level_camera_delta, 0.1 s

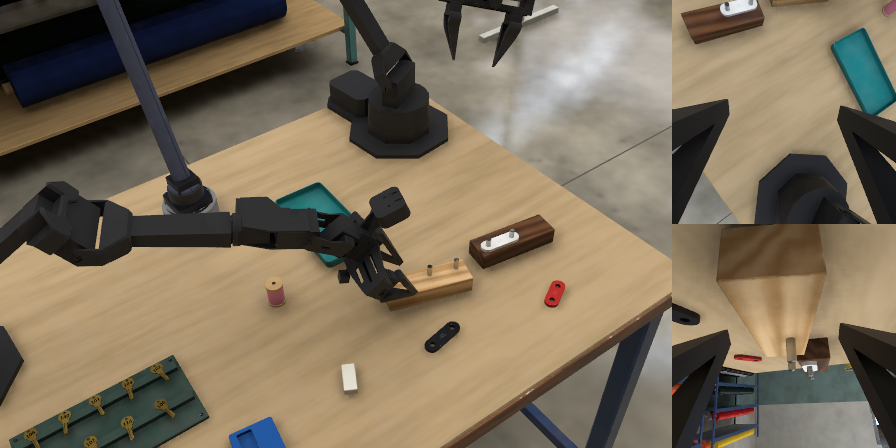R 51 793 745, 68 71 19, -26 -1 97, 66. L 188 579 1031, -23 86 -46, -97 -23 4, 66. Camera 1643, -5 67 74, 100 7 0

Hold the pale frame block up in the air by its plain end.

R500515498499499500500
